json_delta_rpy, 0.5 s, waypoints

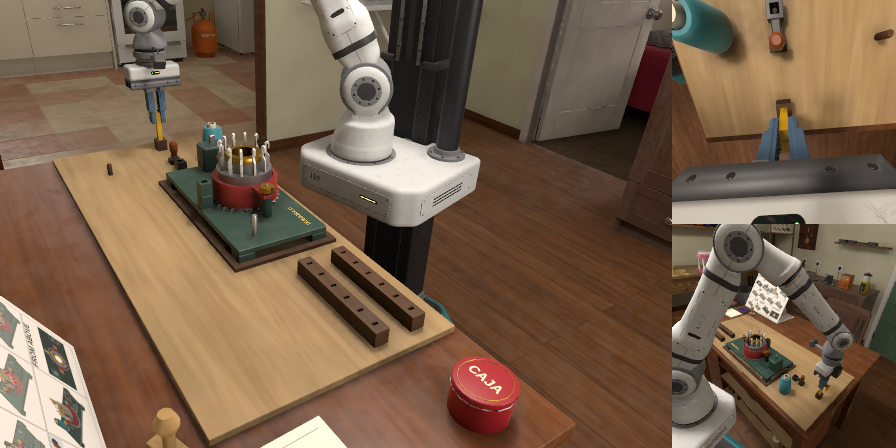R 362 -366 89, 1 3 -100, 97 -26 0, 10. Camera 1035 734 527, -67 -55 -49, -65 75 5

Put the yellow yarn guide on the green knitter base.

{"arm": {"position": {"x": -0.1, "y": 0.3, "z": 13.0}, "grip": 0.00}}
